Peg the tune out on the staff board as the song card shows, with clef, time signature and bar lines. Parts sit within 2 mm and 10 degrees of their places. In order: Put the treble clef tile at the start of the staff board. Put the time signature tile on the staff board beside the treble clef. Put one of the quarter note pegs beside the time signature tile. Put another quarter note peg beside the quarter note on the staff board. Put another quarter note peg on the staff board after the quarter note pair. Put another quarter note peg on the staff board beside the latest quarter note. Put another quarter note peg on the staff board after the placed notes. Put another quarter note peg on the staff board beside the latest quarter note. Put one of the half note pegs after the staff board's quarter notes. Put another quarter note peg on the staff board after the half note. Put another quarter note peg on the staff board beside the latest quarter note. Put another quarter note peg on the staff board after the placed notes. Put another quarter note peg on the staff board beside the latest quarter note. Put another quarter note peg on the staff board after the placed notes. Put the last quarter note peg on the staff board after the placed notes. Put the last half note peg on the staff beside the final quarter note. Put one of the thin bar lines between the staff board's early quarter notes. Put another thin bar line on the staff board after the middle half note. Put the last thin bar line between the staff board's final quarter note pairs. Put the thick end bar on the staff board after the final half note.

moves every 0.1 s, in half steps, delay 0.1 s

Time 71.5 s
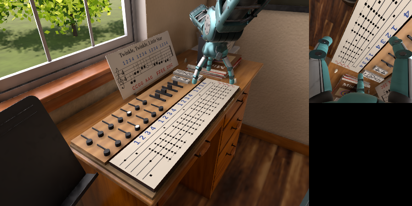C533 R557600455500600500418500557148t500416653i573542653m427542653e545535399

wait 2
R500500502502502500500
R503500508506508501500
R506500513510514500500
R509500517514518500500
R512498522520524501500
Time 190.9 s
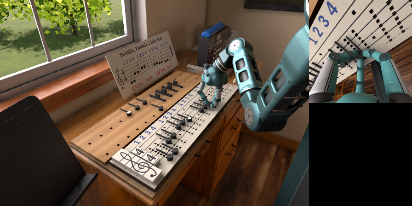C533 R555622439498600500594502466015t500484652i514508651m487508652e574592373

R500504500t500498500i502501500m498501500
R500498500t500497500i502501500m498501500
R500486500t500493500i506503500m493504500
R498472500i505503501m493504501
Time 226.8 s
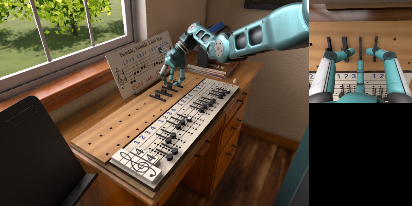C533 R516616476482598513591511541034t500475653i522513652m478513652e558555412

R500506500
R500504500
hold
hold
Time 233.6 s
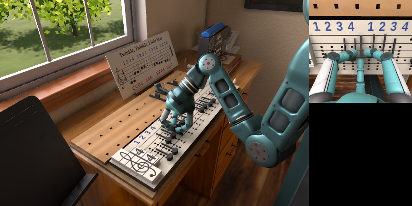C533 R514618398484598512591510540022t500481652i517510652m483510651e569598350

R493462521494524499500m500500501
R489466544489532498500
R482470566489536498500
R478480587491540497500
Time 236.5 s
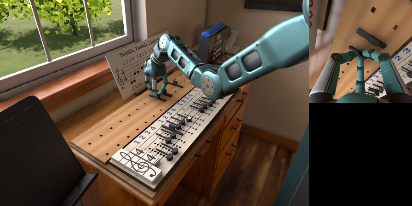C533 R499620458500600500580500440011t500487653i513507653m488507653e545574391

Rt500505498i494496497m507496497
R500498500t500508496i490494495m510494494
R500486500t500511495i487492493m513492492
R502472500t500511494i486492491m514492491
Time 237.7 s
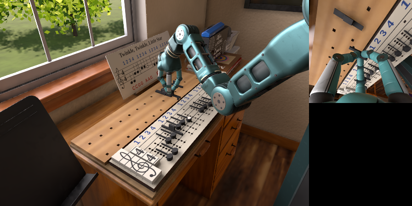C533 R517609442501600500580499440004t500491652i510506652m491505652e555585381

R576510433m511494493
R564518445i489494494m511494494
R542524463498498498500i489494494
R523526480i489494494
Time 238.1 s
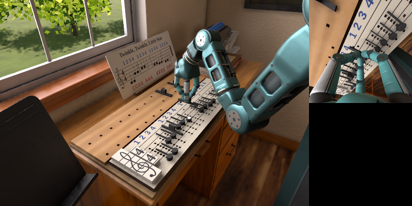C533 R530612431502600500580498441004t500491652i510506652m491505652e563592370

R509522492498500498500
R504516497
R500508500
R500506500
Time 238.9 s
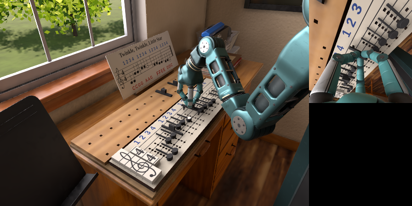C533 R531616430502600498580497441004t500491652i510506652m491505652e564593368

hold
R500500500i490495494m510495494
R498504500t500506497i490496495m510495495
R498508500i491496495m509496495
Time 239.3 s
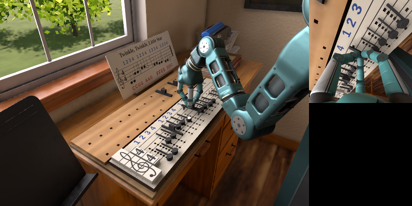C533 R531616430502600499580497441005t500491652i510506652m491505652e564593368

R500512500i491496495m509496495
R502512500i491496495m509496495
R502512500i491496495m509496495
R500510500i491496495m509496495
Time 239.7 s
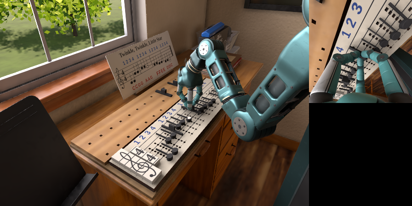C533 R531618430502600498580497441005t500490652i510506652m491505652e564593367

R500508500t500505497i491497495m509496495
R500506500i491497495m509496495
Rt500506497i491496495m509496495
Rt500507497i489496495m510495495
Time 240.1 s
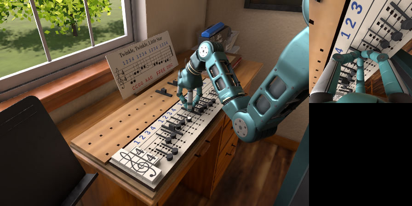C533 R531619430502600499580497441006t500490652i510506652m490506652e565594366

Rt500508496i488495493m512494493
Ri488495493m512494493
Rt500505497i492497496m508496496
R500502500t500501499i498499499m502499499
Rt500499500i501500500m499500500
Rt500499500i501501500m499501500
Rt500498500i502501500m498501500
Rt500497500i502501500m498501500
R500496500t500492500i506504500m494504500
R500482500t500492500
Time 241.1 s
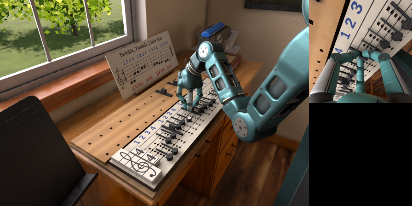C533 R531620430503600498580497441011t500487652i512507652m488507652e565594366

R498468502t500494501
R497462509i502501501
R497462519
R493466542502500502500m499501500
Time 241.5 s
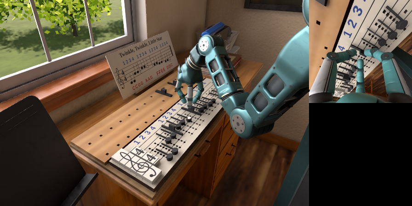C533 R531614431502600499580497441024t500480653i518510652m483510652e564592369

R488472563503500504500
R485484583
R483494596502500502500
R482500600503500504500
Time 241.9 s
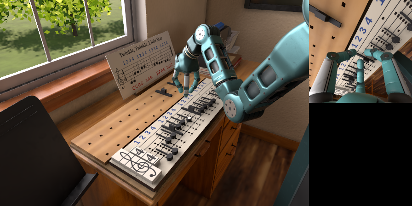C533 R529609445501600499580499441025t500479653i518510653m482510652e561587380

R482500600
R482500600503500504500
R482500600505500503500
R482500600
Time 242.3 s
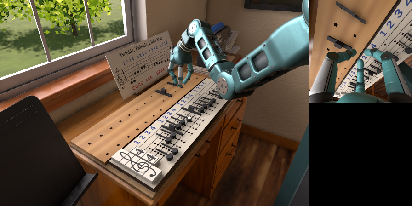C533 R525609465499600500580501441025t500479653i518510653m482510652e558577394

R482502598505500503500
R484512588
R489522569505500503500
R493526544
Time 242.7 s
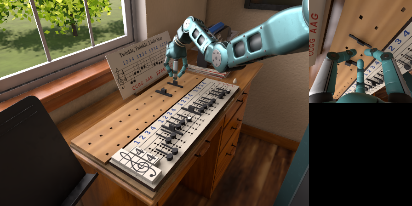C533 R521611484498600501580503441025t500479653i518510653m482510652e555561408

R496526523
R497522509502500502500
R500516502
R500508502
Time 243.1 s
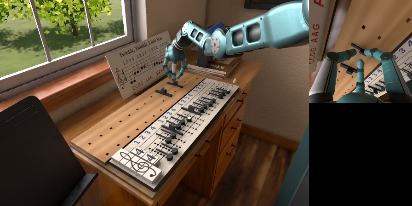C533 R521615488496600503580505441025t500479653i518510653m482510652e555552413

R500504500
hold
hold
R500516500t500504500i496498500m503498500
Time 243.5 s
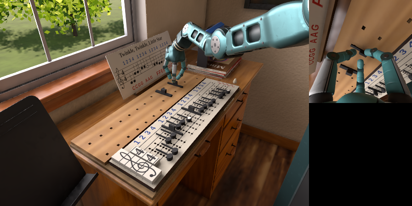C533 R521616488496600503580505441025t500479653i518510653m482510652e555552413

R502528500t500506500i495497500m504498500
R502522500
R502508500t500506500i495497500m504498500
Rt500505500i495497500m504498500
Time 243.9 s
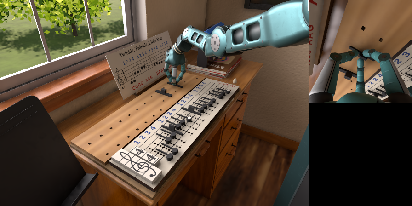C533 R521620488496600503580505441015t500485653i513508653m485508652e555551414

Rm504498500
R500500500m504498500
R500498500t500504498i495497497m504498498
R500486500t500508496i490494494m508495495
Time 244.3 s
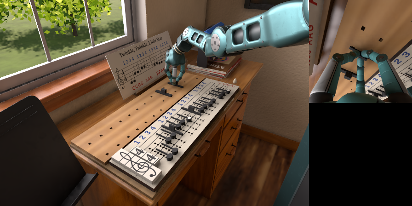C533 R521620488496600503580505441008t500489653i510506653m489507653e555551414

R500474500
R505464495t500506497i492495495m506496496
R512462488
R532464470i493496496
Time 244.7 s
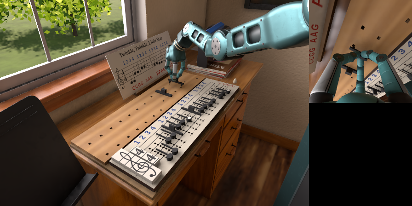C533 R522614488496600503580505441005t500490652i509505652m489506652e555553412

R549470453498500498500i492495495m507496496
R568482434t500506497m508496496
R579490424
R584498417498500498500
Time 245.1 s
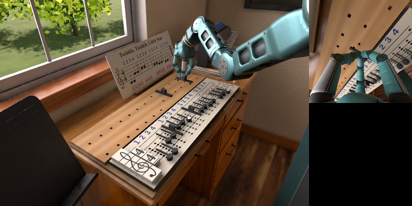C533 R534609476497600503580505441005t500491652i509505652m489506652e563571401

R582500420i491495495
R575510429497500496500
R561518441
R542526461
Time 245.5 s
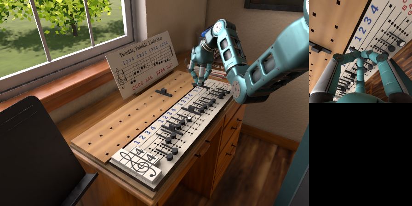C533 R548610462498600503580503441005t500491652i509505652m489506652e569580392

R523526478
R509522492
R502516498
R500510500
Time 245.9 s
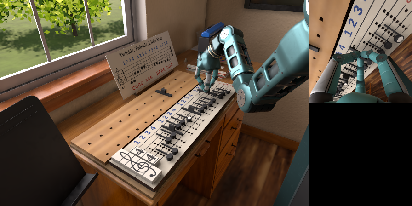C533 R552615458498600502580503441005t500491652i509505652m489506652e572585386

R500506500
hold
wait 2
R500500500
R500504502
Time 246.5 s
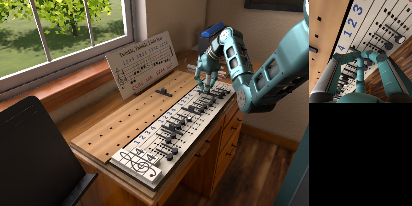C533 R552616458498600502580503441005t500491652i509505652m489506652e572585386

R501508504
R501510504
R500510502
R502512498
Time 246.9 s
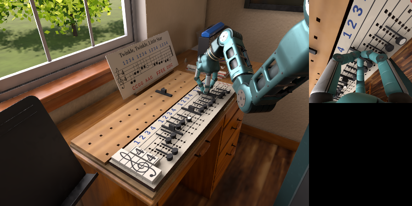C533 R553617459498600502580503441005t500491652i509505652m489506652e572585386

R500514498t500506497m509495495
R500510500
R500506500
hold
